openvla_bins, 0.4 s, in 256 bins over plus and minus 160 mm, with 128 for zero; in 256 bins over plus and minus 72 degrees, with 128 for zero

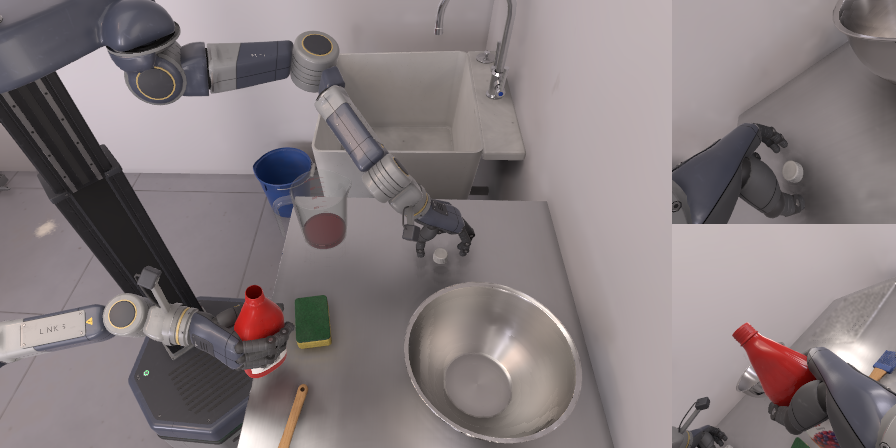R -86 152 713, 89 -24 39, 45 60 -66, 20, tips 18 26 124, 20 68 124, 3 53 128, -13 58 120, -27 66 109. L 221 55 950, 8 66 74, -99 11 1, 71, tips 15 -5 125, 24 -91 126, 6 -91 125, -10 -40 66, -21 -39 60. Camera 793, -8 -66 -75

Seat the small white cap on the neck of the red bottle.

128 128 128 128 128 128 13 128 128 128 128 128 128 128 128 128 128 128 128 128 128 128 129 133 134 128 128 128 122 128 122 128 128 137 128 128 135 128 128 128 128 128 128 128
